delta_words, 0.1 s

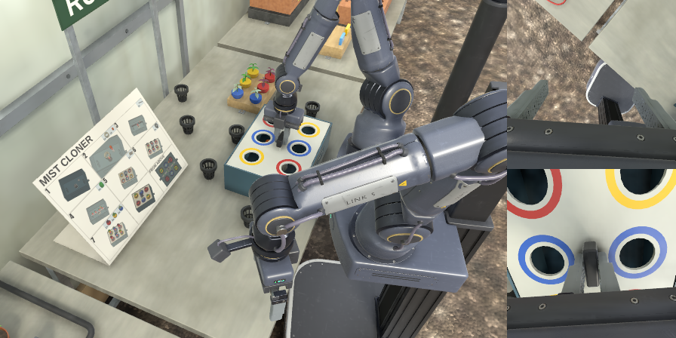R 110 900 1000, 0 100 0, 92 0 -39, 16. L 43 700 389, 0 100 0, -22 0 97, 110. Base. Camera 1025, 2 72 69, 100 -3 0

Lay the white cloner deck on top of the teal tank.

R right 0 tipaway 0 open 20 L right 0 B500500500
